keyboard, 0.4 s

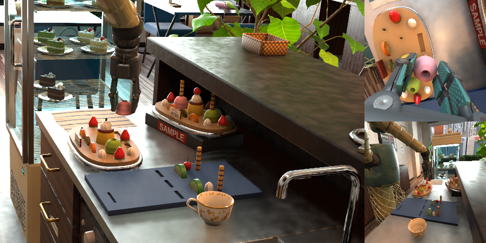R -126 515 1674, 1 100 8, 100 0 -9, 44. Base. Camera 657, 2 31 95, 100 -8 0

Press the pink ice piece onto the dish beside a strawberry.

> a62 f35 w37 q13 x10
